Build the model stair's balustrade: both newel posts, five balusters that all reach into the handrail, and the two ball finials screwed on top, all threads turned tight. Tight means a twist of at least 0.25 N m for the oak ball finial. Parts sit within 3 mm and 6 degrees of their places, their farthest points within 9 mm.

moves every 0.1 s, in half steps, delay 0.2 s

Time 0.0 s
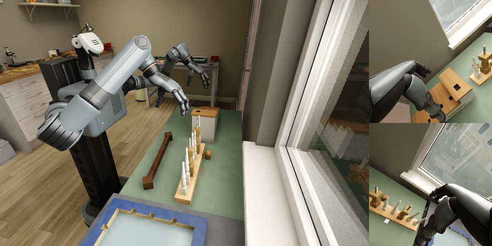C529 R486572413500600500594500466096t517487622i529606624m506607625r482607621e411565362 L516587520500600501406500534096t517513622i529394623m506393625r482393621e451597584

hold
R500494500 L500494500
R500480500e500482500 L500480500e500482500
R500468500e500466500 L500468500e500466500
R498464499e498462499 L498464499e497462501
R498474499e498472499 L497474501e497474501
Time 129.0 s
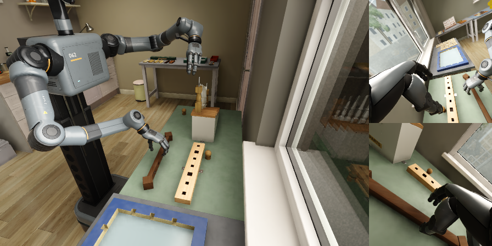C529 R462651448501600500598499482060t517508624i527585625m506585625r484586621e377585385 L504555481485597483485514598081t517502624i528403625m506406625r487461575e451534574

Li501495498r495437528
Li500498499m500496499r497463506
Lr498482497
Lr499492498
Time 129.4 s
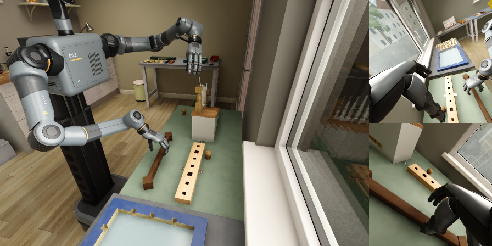C529 R462651448501600500598499482060t517508624i527585625m506585625r484586621e377585385 L504555481485597484485514598096t517512622i529395623m506393625r483401623e451534574

R500502500t500504500i500496500m500495500r500495500 Lt500495501i499510501m500505500r500502499
R500506500 L499502497t500490501m500511500r501511500
R500514500499498502500i500495500m500495500r500495500 Lt500490501i499508501m500513500r501512500
R499524502t500503500i500495500m500495500r500495500 Lt500493500i499506500m500510500r500505500
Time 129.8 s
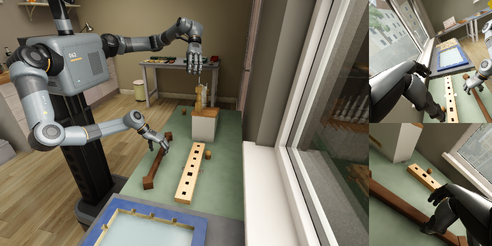C529 R462652448501600500598499482055t517511624i527582625m506581625r484582621e377585386 L504555481485597483485514598091t517508623i528402624m506398624r483401621e451534574

R497532501t500503500i500495500m500495500r500495500 Lt500494500r500503500
R496540500t500504500i500495500m500495500r500495500 Lt500494501i500504501m500501501r500502500
R498540499t500504500i500495500m500495500r500495500e500506509 Lt500498500i500501500m500501500
R498534499t500504500i499495500m500495500r500495500
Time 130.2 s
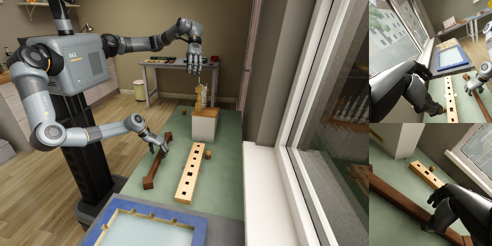C529 R461659448500600500599500483045t517514624i526576625m506575625r485576621e377587388 L504556481485597484485514598074t517499623i528408625m506408625r483408621e451534574

R498526499t500505500i499494500m500495500r500495500
R497518501t500505500i499494500m500495500r500495500
R500510500t500505500i499494500m500495500r500495500
Rt500506500i499494500m500495500r500495500
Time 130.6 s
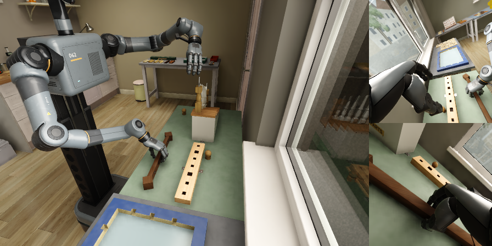C529 R461665448500600500599500483033t517520624i526569625m506569625r485570621e377588389 L504556481485597484485514598073t517498623i528409624m506408624r483408621e451534574

Rt500506500i499494500m500495500r500495500
Rt500506500i499494500m500495500r500495500
R500500500t500501500i500498500m500495500r500495500
Rt500509498i500494498m500498499r501493500
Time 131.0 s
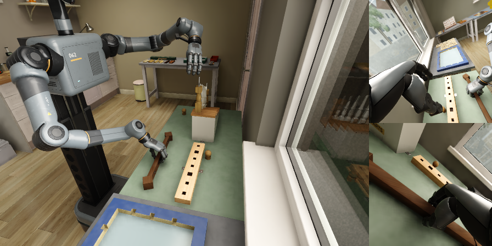C529 R461665448500600500599500483023t517524625i525563626m506563625r486563621e377588390 L504556481485597483485514598073t517498623i528409624m506408624r483408621e451534574

R498498499t502525492i499487495m500495497r500496499
R497492501t504538484i498480491m500491495r500494498
R500480500t505541481i498478490m500489495r501492497
R500466500t505540482i498476490r501493497
R502456501501502503500m500488495
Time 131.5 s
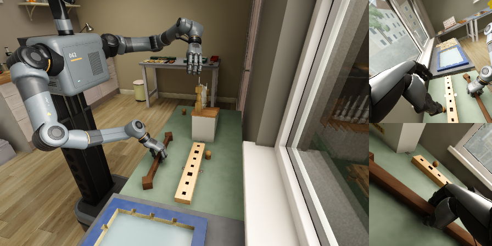C529 R461664448500600500599500483020t517526624i525562625m506563624r486562622e377588389 L504556481485597484485514598073t517498623i528409624m506408624r483408621e451534574

R506446501506506507500
R512442498510510511500r500494498e516482487
R515444496513516516500e522482490
R519446495515520520500e524484495
